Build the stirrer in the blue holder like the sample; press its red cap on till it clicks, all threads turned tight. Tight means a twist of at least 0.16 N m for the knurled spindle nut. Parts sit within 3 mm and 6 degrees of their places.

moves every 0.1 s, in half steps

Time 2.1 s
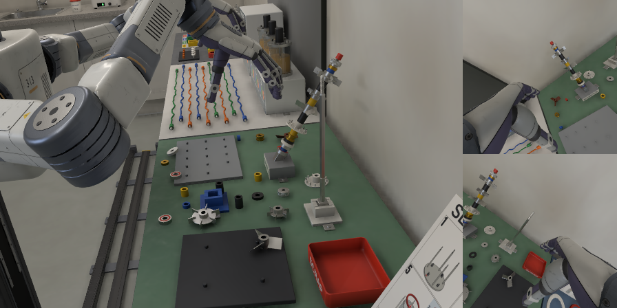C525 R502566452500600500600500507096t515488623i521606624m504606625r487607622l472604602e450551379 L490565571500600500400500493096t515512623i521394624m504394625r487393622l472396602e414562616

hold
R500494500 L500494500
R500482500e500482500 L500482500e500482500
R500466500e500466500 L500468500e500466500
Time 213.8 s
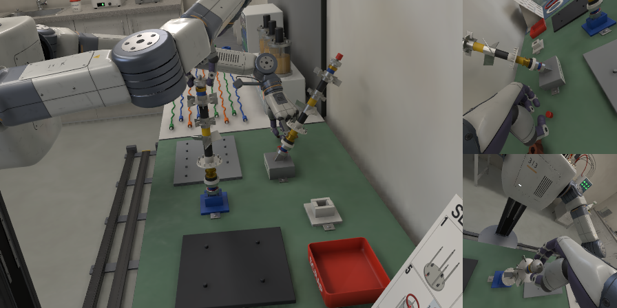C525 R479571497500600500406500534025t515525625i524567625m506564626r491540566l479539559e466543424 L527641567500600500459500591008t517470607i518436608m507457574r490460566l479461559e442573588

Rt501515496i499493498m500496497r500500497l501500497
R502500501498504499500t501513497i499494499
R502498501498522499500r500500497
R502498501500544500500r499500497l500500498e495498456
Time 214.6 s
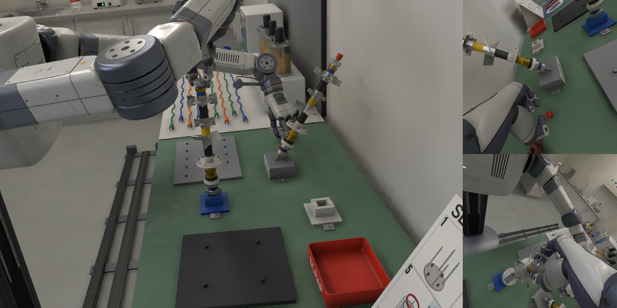C525 R479571497500600499445501584022t514528624i524566625m506564625r490540560l479540554e463542407 L527642567500600500459500591008t517470607i518436608m507457574r490460566l479461559e442573588

R498498499503610499500t503516496l500501498
R498498499501610498500r500501498l500501498
R498498499502604501500r500501498e462426456
R497500501502600501500
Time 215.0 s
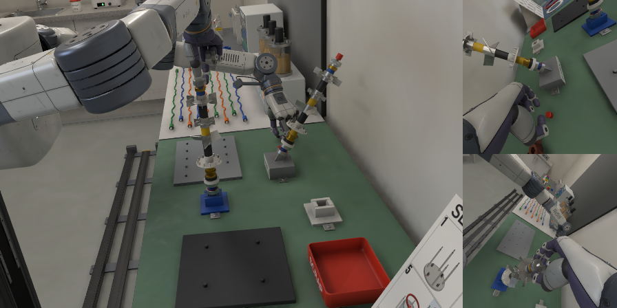C525 R479571496500600499516501599022t514528624i524566625m506563625r490541557l478541551e456532394 L527641567500600500459500591008t517470607i518436608m507457574r490460566l479461559e442573588

R497500501502596501500e466412500
R497500501500596500500r499502499
R497500501500598500500
R499500502500604500500
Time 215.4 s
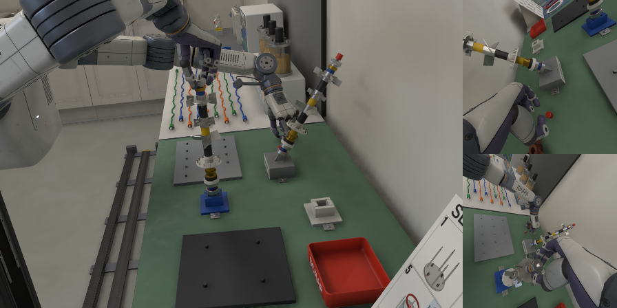C525 R479571496500600500572500569022t514528624i524566625m506563625r490543556l478541551e451516397 L527641567500600500459500591008t517470607i518436608m507457574r490460566l479461559e442573588

R499500502500610500500e489428585
R499500502500612500500
R499500502500612500500e489444612
R499502502499612502500
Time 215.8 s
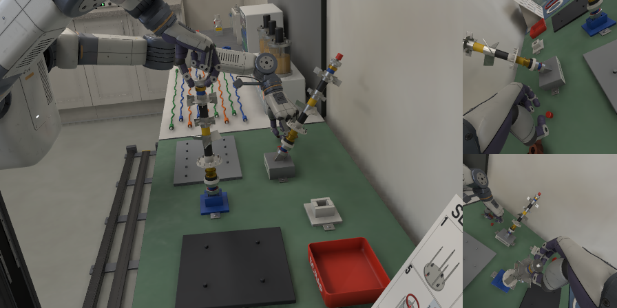C525 R478571496500600501600500502022t514528624i524566625m506563625r490543556l478541551e449504414 L527641567500600500459500591008t517470607i518436608m507457574r490460566l479461559e442573588

R499502502497614501500
R499502502497612501500t504516495i498490497e493486611
R499502502497602501500t502509498i499495499m500496499e485486600
R499500502499582502500t500501500i500499500m500499500
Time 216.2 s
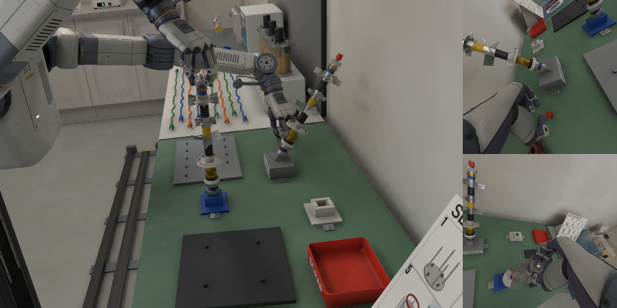C525 R479571497501600500575500434022t514528624i524566625m506563625r490543556l478541551e447499435 L527641567500600500459500591008t517470607i518436608m507457574r490460566l479461559e442573588

R499500502499546502500t500498500i500502500m500502500
R500502500499500502500t500496500i500504500m500504500
R498502499499454502500i500504500m500504500
R499500497500418500500m500503500e501492433
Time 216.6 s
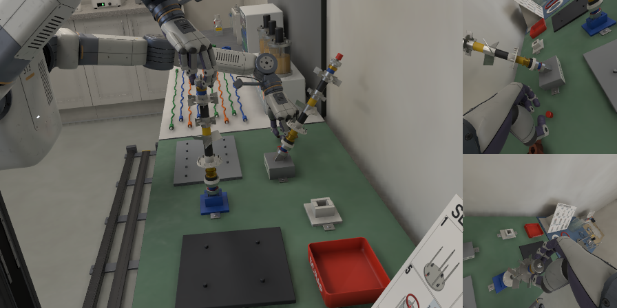C525 R479571497500600500570500429029t514524624i525570626m506567625r490543556l478541551e447499437 L527641567500600500459500591008t517470607i518436608m507457574r490460566l479461559e442573588

R499498497500398500500
R499498497500390500500m500502500r500499501l500499501e504508396
R498500499500390500500t501500500i499499500r500499502l500499504
R500500500500390500500r500498506l500499503
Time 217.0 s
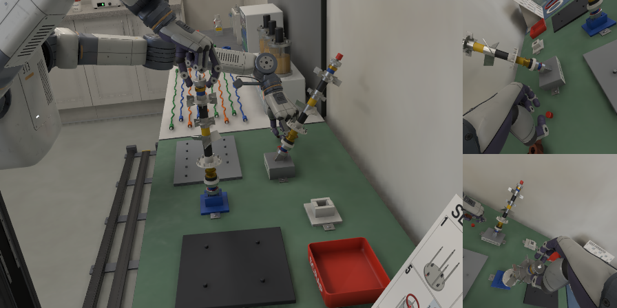C525 R478571497500600500600500493032t514524624i524571626m506569625r490542557l478541552e448501418 L527641567500600500459500591008t517470607i518436608m507457574r490460566l479461559e442573588

R500500500500390500500r500499504l501499506e509552394
R503500499502390501500r500499507
R503500499502394501500l501499504
R503500499502398501500r500499503e514570437
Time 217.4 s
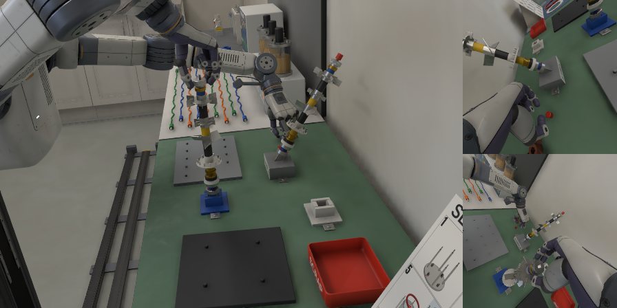C525 R478571497500600499578500562031t515524624i524570626m506570625r490541564l478539558e450513399 L527641567500600500459500591008t517470607i518436608m507457574r490460566l479461559e442573588

R503500499500402500500r500500502
R502500501500404500500e536608478
R502500501500402500500r500500501e544622500
R505502497502396501500
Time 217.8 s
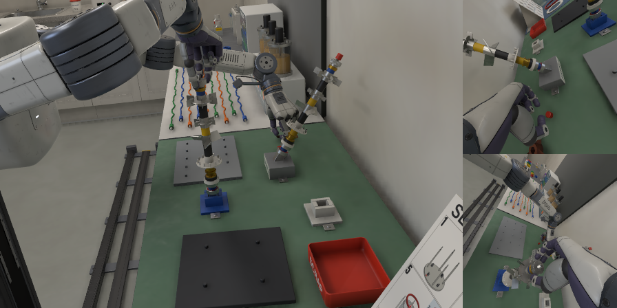C525 R478571497500600499522501597031t515524624i524570626m506570625r490540566l479539559e456532394 L527641567500600500459500591008t517470607i518436608m507457574r490460566l479461559e442573588

R504502499500392500500
R501502503500390500500
R499500504500390500500e532528584
R499500502500390500500
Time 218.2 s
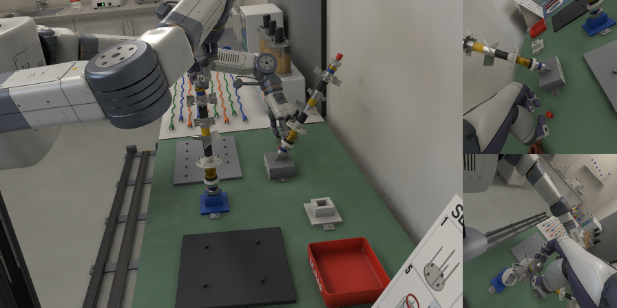C525 R479571497500600500450500587031t515524624i524570626m506570625r490540566l479539559e463543405 L527641567500600500459500591008t517470607i518436608m507457574r490460566l479461559e442573588

R501500503501392498500t500504500i500494500m501495500e521494599
R501502503499408497500
R499500502499430497500t500504500i500494500m500495500
R500500500498462499500t500499500i500500499m500495500
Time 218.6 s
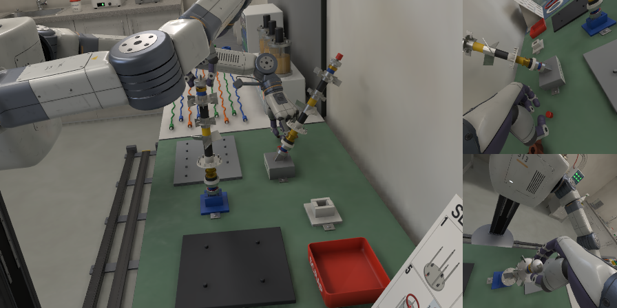C525 R479571497500600500409500540025t515526624i524567626m507565625r490540566l479539559e466543422 L527641567500600500459500591008t517470607i518436608m507457574r490460566l479461559e442573588

R501500498t500501500i500498499m500499500
R501500498500498500500t501507499i499494499m500498499r500500499
Rt501515497i499491499m500496498r500500497l500500498
Rl501500497
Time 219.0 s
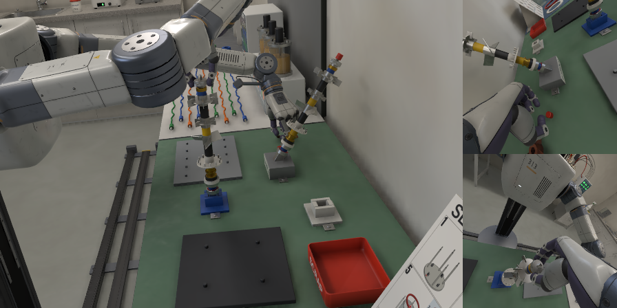C525 R479571497500600501406500534024t515526625i524565626m506564625r490540565l479539559e466543424 L527641567500600500459500591008t517470607i518436608m507457574r490460566l479461559e442573588

R500500500498510499500t501514497i499491498m500494498r500500497
R502500501498530499500t501514496r500500497l501501497
R503500499500556500500i498490497e494496446
R501500496501582498500t502515496m499493497r500500497l500501498
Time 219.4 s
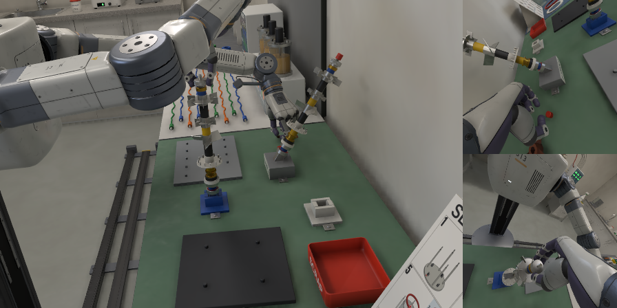C525 R479571497500600499414500551022t514527624i525565626m507564625r490540561l479540555e466543419 L527641567500600500459500591008t517470607i518436608m507457574r490460566l479461559e442573588

R499500496501600498500t503516496r500501497l500500498e479486401
R499500497502610501500t504518495i498490497m499492497l500500498
R498500499502612501500r500501497l500501498e467470407
R498500499502610501500i498489497l500501498
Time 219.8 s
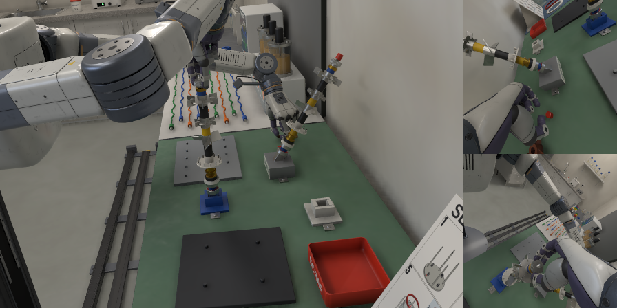C525 R479571496500600499469501595022t514527624i524565626m506563625r490541558l479540553e461539401 L527641567500600500459500591008t517470607i518436608m507457574r490460566l479461559e442573588

R498500499503608499500t504519495r500501498e461436443
R498500499503604499500e459416464
R498500499500598500500
R497500501500596500500r500501499l500501500
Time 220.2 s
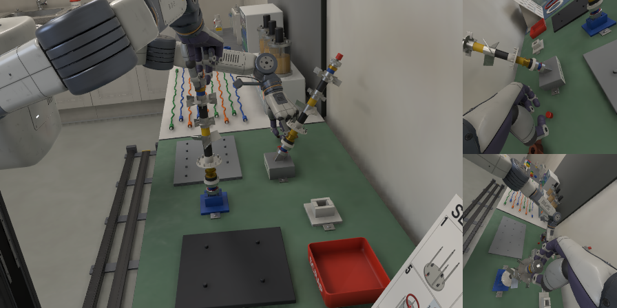C525 R479571496500600499538500592022t514527624i524565626m505563625r490542556l478541551e454525393 L527641567500600500459500591008t517470607i518436608m507457574r490460566l479461559e442573588

R497502501500594500500e476420530
R499502502502600501500
R499502502502606501500
R499502504500610500500e491434592
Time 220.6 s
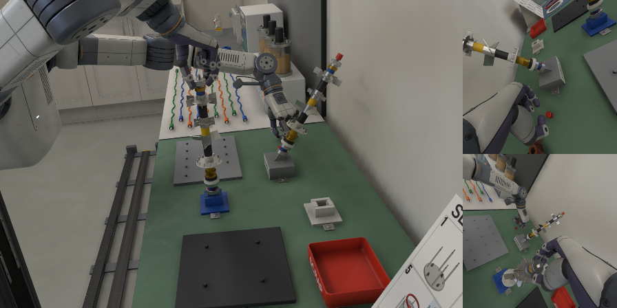C525 R479571496500600500588500548022t514527624i524565626m505563625r490543556l478542551e450510401 L527641567500600500459500591008t517470607i518436608m507457574r490460566l479461559e442573588

R499502502499612502500
R499502502499612502500e490450615
R499502502499612502500
R499502502497612501500
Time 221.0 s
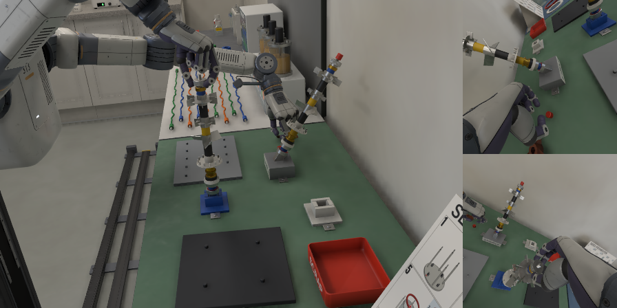C525 R479571496500600501597500475022t514527624i524565626m505563625r490543556l478542551e448500422 L527641567500600500459500591008t517470607i518436608m507457574r490460566l479461559e442573588

R499502504499610502500t503516496i498490497m500494498e495494606
R499502504499594502500t501507499i499496499m500498499
R499502504499572502500t500499500i500501500m500501500
R497502501499526502500t500497500i500503500m500503500
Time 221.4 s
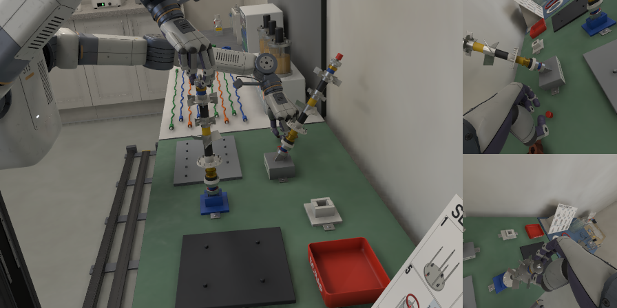C525 R479571497501600500563500422024t513526625i524566626m505564625r490543556l478542551e448500438 L527641567500600500459500591008t517470607i518436608m507457574r490460566l479461559e442573588

R498502499499482502500t501496500i500505500m500504500
R499502497499436502500t501496500i500506500m500506500r500500503l501498502
R499500497500408500500t501498500i500504500r500499504l500499503e501496425
R499500497500394500500t501500500i500501499m501503500r500498507l501498506
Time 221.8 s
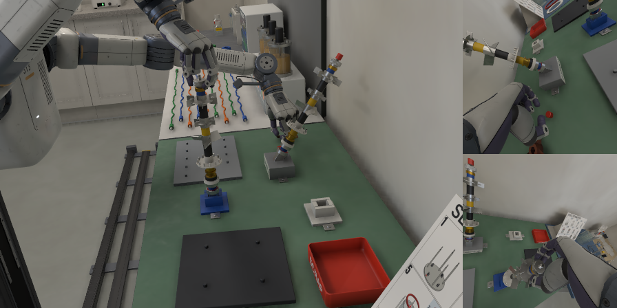C525 R478571497500600500585500447034t514522625i524572626m505570625r490542558l478541553e448500431 L527641567500600500459500591008t517470607i518436608m507457574r490460566l479461559e442573588

R498498499500390500500i500499499m501501500l500500504
R500500500500390500500r499500504l500500502e508532389
R503500499500390500500r500500502l500500502
R501500498502390501500t500501500r500500502e507554395
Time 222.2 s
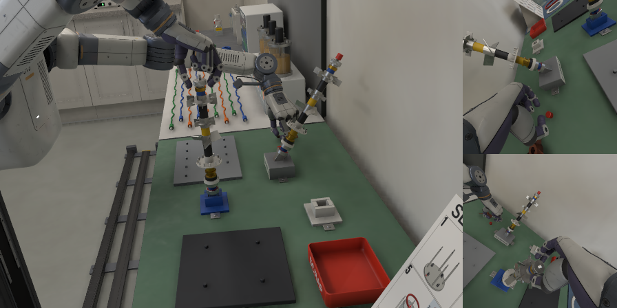C525 R478571497500600499598500519033t515523625i524571625m506571625r490541564l478540557e449505410 L527641567500600500459500591008t517470607i518436608m507457574r490460566l479461559e442573588

R501500498502392501500
R501500498502394501500r500500502l500500501
R503500499500400500500r500499501
R504498501502404501500e525588468
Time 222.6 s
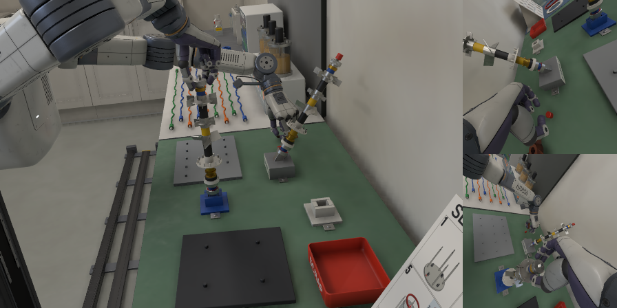C525 R478571496500600499561501579032t515523625i524571625m506571625r490541566l478540559e452519395 L527641567500600500459500591008t517470607i518436608m507457574r490460566l479461559e442573588

R503500503500402500500l501499501e538614487
R504502499500400500500
R503502499500394500500
R502500501500392500500
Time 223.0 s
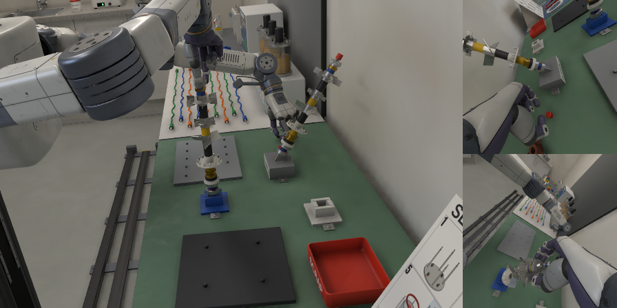C525 R479571496500600499497501600032t515523625i524571625m506571625r490540566l479539560e459538396 L527641567500600500459500591008t517470607i518436608m507457574r490460566l479461559e442573588

R499500504500390500500
R501500503500388500500
R501502503500390500500e524504596
R501502503501396498500t500506500i500496500m500495500
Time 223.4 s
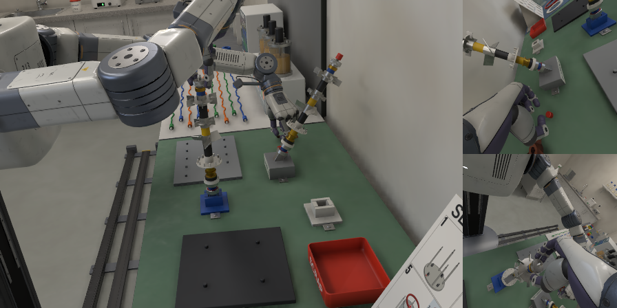C525 R479571497500600500429499571032t515523625i524571625m506571625r490540566l479539560e465545412 L527641567500600500459500591008t517470607i518436608m507457574r490460566l479461559e442573588

R499500502499418497500
R499500502498442499500t500506500i500496500m500495500e504492558
R500500500498472499500t500501500i500501500m500495500
Rt500506498i499497499m500498499
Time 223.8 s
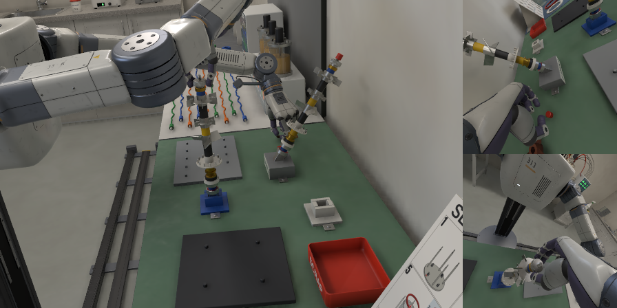C525 R479571497500600500406500535025t515527625i524569626m506566626r490540566l479539560e466543424 L527641567500600500459500591008t517470607i518436608m507457574r490460566l479461559e442573588

R501500498t501513496i499494498m500496498r500500498l500500498
Rt501515496i499493499m500496498r500500497l501500497
Ri499493499m500495498
R500498500500518500500t501516495i499491498m500493497r500500497l501501497
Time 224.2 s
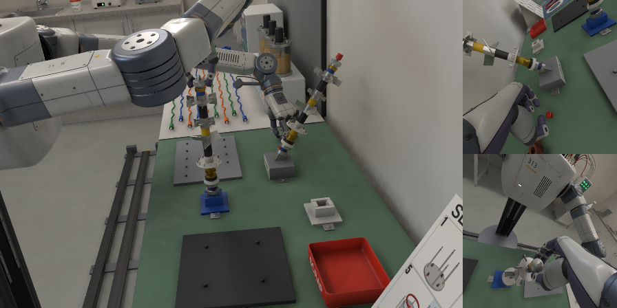C525 R479571497500600500406500535023t515529624i524568626m506565625r490540564l479539557e466543424 L527641567500600500459500591008t517470607i518436608m507457574r490460566l479461559e442573588

R501498498500540500500r500500497
R501498496500572500500l500500498
R499498496500594500500t503517495i498491498r500500497l500500498e483490408
R499498497502594501500t503518494i498490497m499492497l500500498
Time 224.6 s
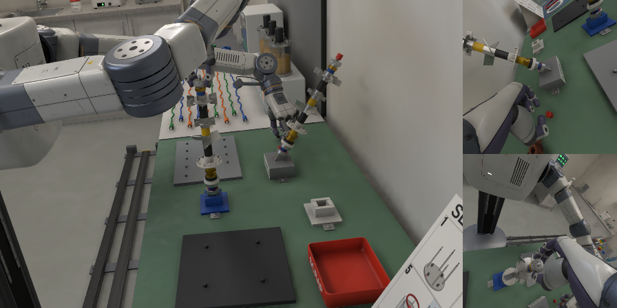C525 R479571497500600499429500570022t514529624i524568625m507565625r490540560l479540554e465543412 L527642567500600500459500591008t517470607i518436608m507457574r490460566l479461559e442573588

R498498499503576499500t504521493i498489497m499491496r500501497l500501498
R499498502503552499500t504523492i498488496m499490496l500501498
R499498502500532500500
R500496500500522500500t505523492r499501499l500501499
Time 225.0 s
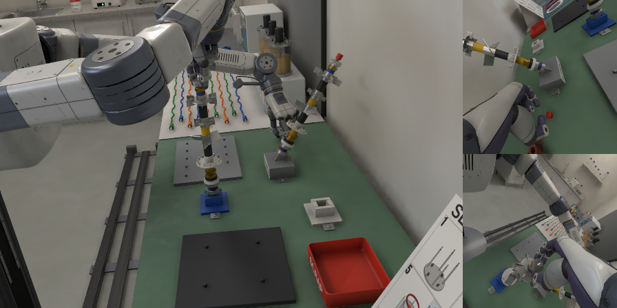C525 R479571497500600500462500592021t513530624i524567625m506565624r491540558l479541552e462541402 L527641567500600500459500591008t517470607i518436608m507457574r490460566l479461559e442573588

R498496499500520500500i498488497l500501499
R498498499500520500500
R498498499500520500500r500501499
R500498500500530500500e488482477
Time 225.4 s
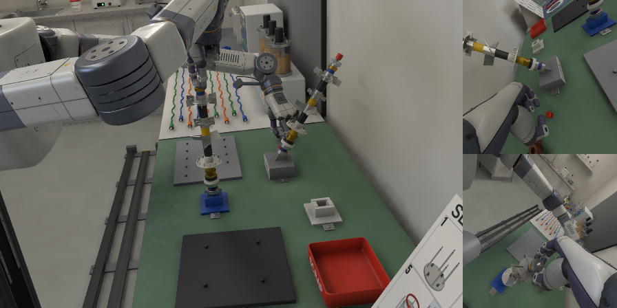C525 R479571496500600500475500597021t514530624i524568625m506565624r490541557l478542551e460540399 L527641567500600500459500591008t517470607i518436608m507457574r490460566l479461559e442573588

R500498500500546500500
R498498499500554500500i498487496r500502499
R498498499501556498500
R498498499501546498500e483464482
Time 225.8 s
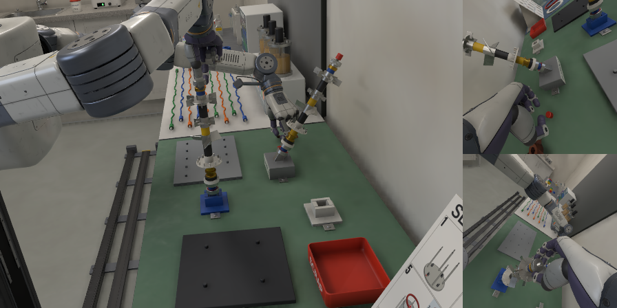C525 R479571496500600500508500600021t514530624i524567625m506564624r490543556l478542551e457534394 L527641567500600500459500591008t517470607i518436608m507457574r490460566l479461559e442573588

R499496502500532500500
R499496502500522500500
R499498502502520501500
R500498500500520500500
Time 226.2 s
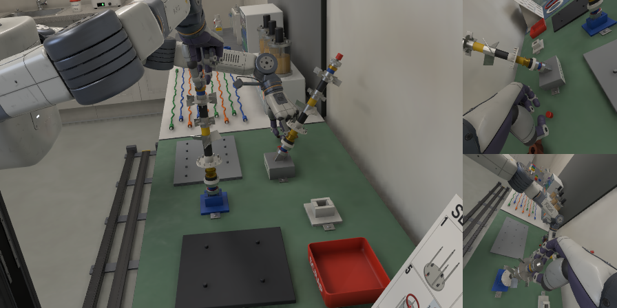C525 R479571497500600500527500596021t514530624i525567625m506564624r490543556l478542551e455530393 L527641567500600500459500591008t517470607i518436608m507457574r490460566l479461559e442573588

R498498499500520500500
R498498499500530500500
R498498499500546500500e486460504
R500498500500556500500t506523492i497487496
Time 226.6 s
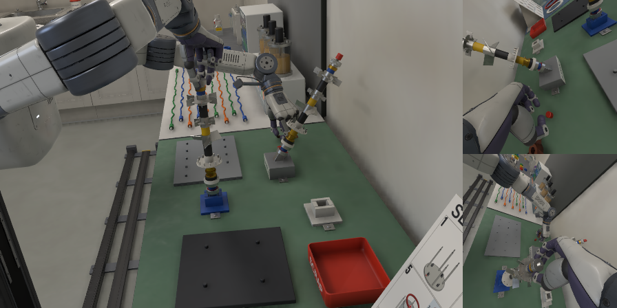C525 R479571496500600500546500589021t513530624i525567625m506564624r490543556l478542551e454526393 L527641567500600500459500591008t517470607i518436608m507457574r490460566l479461559e442573588

R497498501500558500500
R499498502500546500500
R500498500500532500500
R500498500500522500500
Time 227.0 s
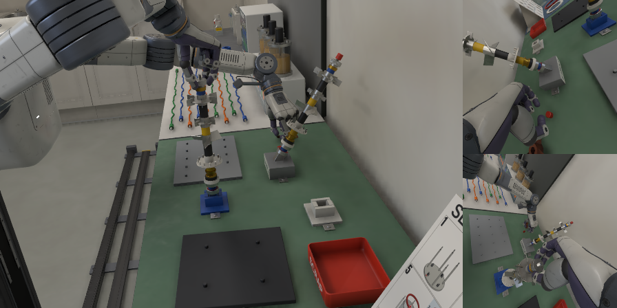C525 R479571496500600500571500570021t513530624i524567625m506564624r490543556l478542551e452519396 L527641567500600500459500591008t517470607i518436608m507457574r490460566l479461559e442573588

R500498500500520500500e496480513
R500498500500520500500
R500498500500520500500
R499498502500520500500
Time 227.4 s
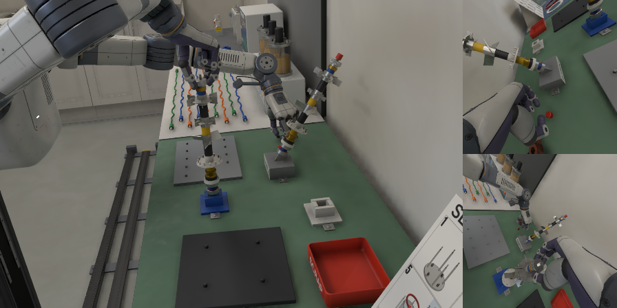C525 R479571496500600500580500560021t513530624i524567625m506564624r490543556l478542551e452516398 L527641567500600500459500591008t517470607i518436608m507457574r490460566l479461559e442573588

R500498500500520500500t508523492m500491497
R498498499500520500500
R498498499500520500500
R499498502500520500500
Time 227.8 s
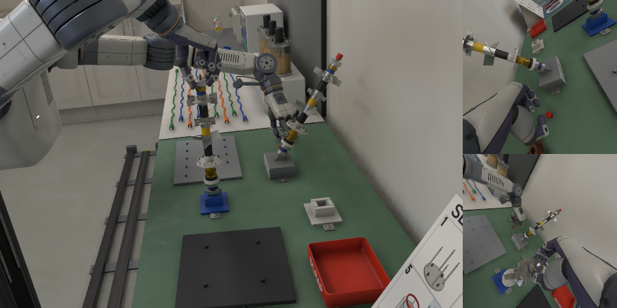C525 R479571496500600500588500548021t514530624i524568625m506564625r490543556l478542551e452514401 L527641567500600500459500591008t517470607i518436608m507457574r490460566l479461559e442573588

R499498502500520500500
R499498502500520500500
R500498500500520500500
R500498500500520500500e496482520
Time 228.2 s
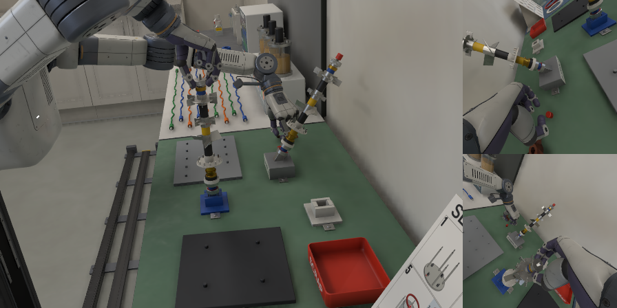C525 R479571496500600500593499536021t514530624i524567625m506564624r490543556l478542551e452512404 L527641567500600500459500591008t517470607i518436608m507457574r490460566l479461559e442573588

R500498500500520500500
R499500502500494500500
Ri498486496m500494498
R501500498
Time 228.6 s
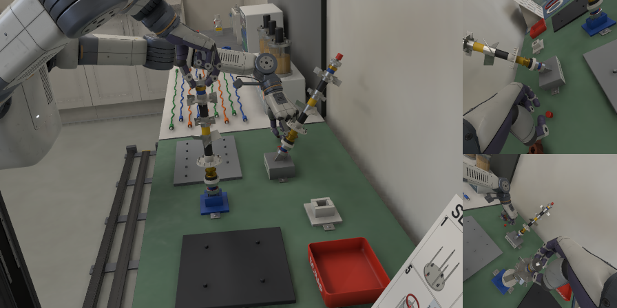C525 R479571497501600501593499536020t515530624i524568625m506562624r490543556l478542551e451511404 L527641567500600500459500591008t517470607i518436608m507457574r490460566l479461559e442573588

hold
hold
R497500501499504502500
R497500501499510502500
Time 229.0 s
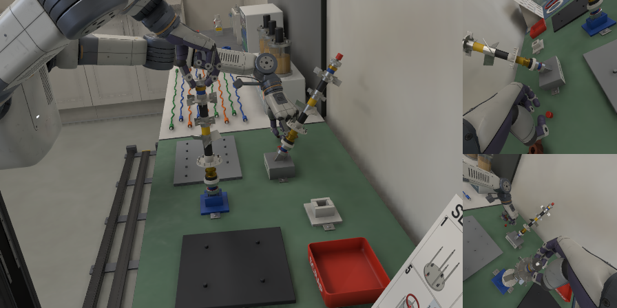C525 R478571497500600500594500535020t516530624i524568625m506562624r490543556l478542551e451511404 L527641567500600500459500591008t517470607i518436608m507457574r490460566l479461559e442573588

R497500501499518502500
R497500501498524499500
R500500500498526499500
R500500500500526500500
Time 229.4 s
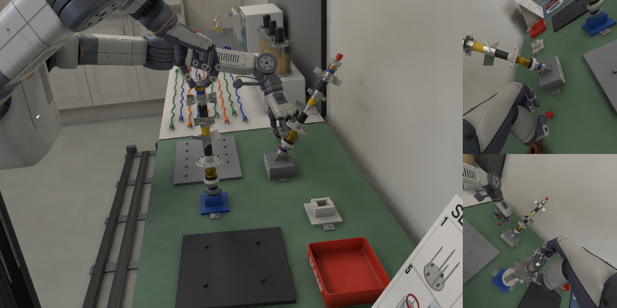C525 R478571497500600500598500522019t514531624i525568625m506562624r490543556l478542551e451509408 L527641567500600500459500591008t517470607i518436608m507457574r490460566l479461559e442573588

R500500500500526500500
R500500500500526500500i497485495m500496498
R499500502500526500500
R499500502499524502500
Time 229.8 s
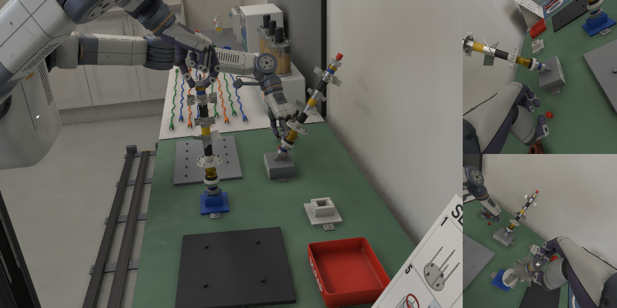C525 R478571496500600500600500504019t513531624i525567625m506562624r490543556l478542551e451507413 L527641567500600500459500591008t517470607i518436608m507457574r490460566l479461559e442573588

R499498502499518502500
R500498500500510500500
R500498500500506500500
R500500500500506500500
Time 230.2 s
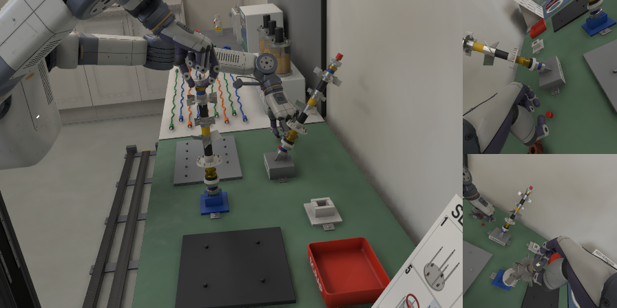C525 R478571497500600500600500496019t513531624i525567625m506562624r490543556l478542551e451506415 L527641567500600500459500591008t517470607i518436608m507457574r490460566l479461559e442573588

hold
R500498500500504500500
Rt510522492
hold
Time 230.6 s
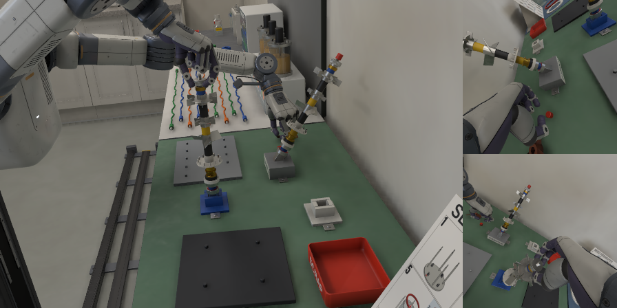C525 R478571497500600500600500494019t513531624i525567625m506562624r490543556l478542551e451506416 L527641567500600500459500591008t517470607i518436608m507457574r490460566l479461559e442573588

R500500500500502500500
hold
hold
R502498501500504500500
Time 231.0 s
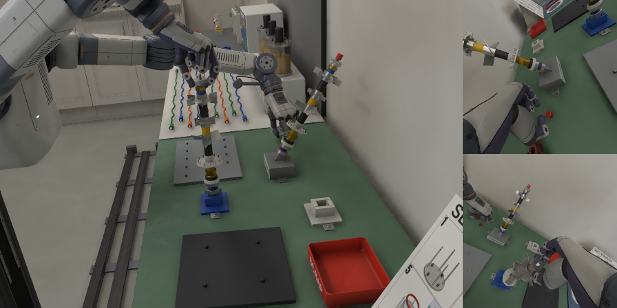C525 R478571497500600500600500493019t513531624i525568625m506562624r490543556l478542551e452506416 L527641567500600500459500591008t517470607i518436608m507457574r490460566l479461559e442573588

R502498501500508500500
R502498501500514500500t511522492i496484495
R500498500500518500500
R500498500500520500500
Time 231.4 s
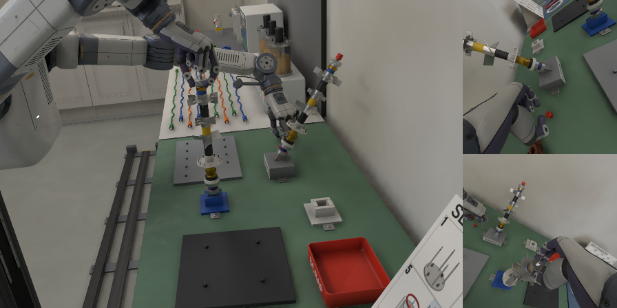C525 R478571497500600500599500484020t514531624i523568625m505562624r490543556l478542551e451506418 L527641567500600500459500591008t517470607i518436608m507457574r490460566l479461559e442573588

R499498502500520500500
R499498502497520501500
R499498502499520502500
R500498500500518500500
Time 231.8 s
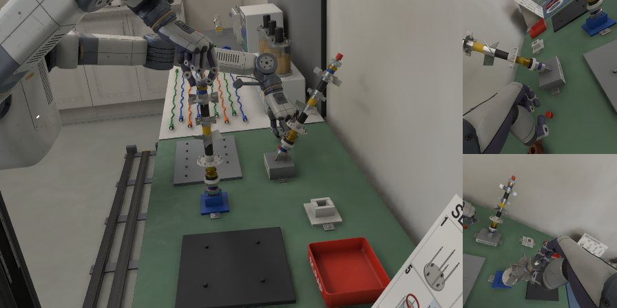C525 R478571497500600500596500471017t517531624i522568625m506559623r490543556l478542551e451505422 L527641567500600500459500591008t517470607i518436608m507457574r490460566l479461559e442573588

R500500500500512500500t506521492i499484495m500496498
hold
R500500500500502500500
R502498501500502500500t505520493i498483495
